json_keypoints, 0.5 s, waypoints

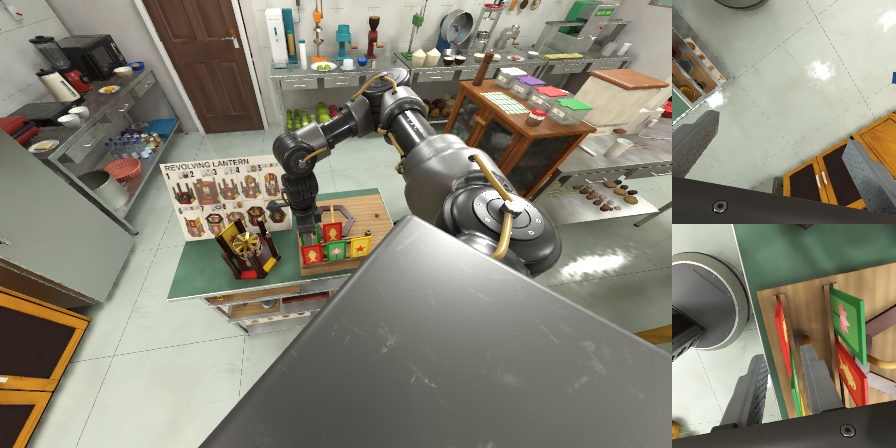R 430 -311 176, -3 3 -100, 79 -62 -4, 30. L 482 409 499, 0 0 -100, 0 100 0, 110. Base. Head -49 51. Camera 99 -58 747, 41 -48 -78, -76 -65 0
{"right": {"points": [433.5, -314.5, 295.5, 410.7, -296.0, 176.5, 450.0, -326.9, 174.6]}, "left": {"points": [482.4, 408.8, 618.8, 482.4, 473.8, 498.7, 482.4, 343.8, 498.8]}, "base": [0.0, 0.0, 0.000], "head": [-0.863, 0.892]}

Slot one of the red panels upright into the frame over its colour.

{"right": {"points": [428.3, -316.6, 240.7, 405.0, -297.4, 121.8, 443.6, -329.3, 119.7]}, "left": {"points": [483.3, 409.4, 618.2, 483.3, 474.4, 498.2, 483.3, 344.4, 498.3]}}
